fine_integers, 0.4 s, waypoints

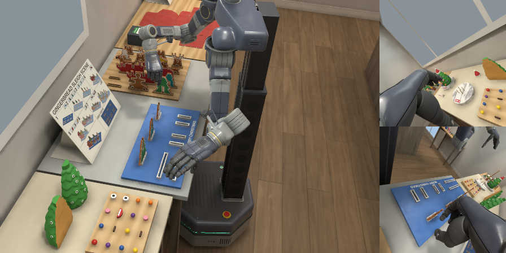R 332 -66 973, -2 2 -100, -30 95 3, 11, tips 15 28 124, 16 65 125, 6 44 74, -10 40 66, -21 39 59. L 233 698 1169, 39 27 -88, -73 -49 -48, 96, tips 15 12 123, 21 -106 124, 4 -106 125, -13 -107 122, -28 -104 102. Base. Camera 283 1578 2128, -6 -75 -66, -100 2 6
33235,-6642,97316,4721,-30882,-392,1077,1510,2834,12419,1557,6452,12545,608,4368,7430,-969,4008,6619,-2115,3907,5929,23295,69756,116876,-23686,12548,-3136,9600,1507,1205,12307,2107,-10568,12423,400,-10621,12530,-1251,-10688,12155,-2811,-10438,10221,0,0,0

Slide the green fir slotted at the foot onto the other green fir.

32180,-18466,95228,-2702,-31248,57,1156,1511,2751,12414,1536,6480,12540,602,4377,7449,-973,4010,6559,-2092,3900,5929,23292,69721,116900,-23678,12545,-3119,9600,1507,1205,12307,2108,-10568,12423,400,-10621,12530,-1251,-10688,12155,-2811,-10438,10221,-1,2,-1
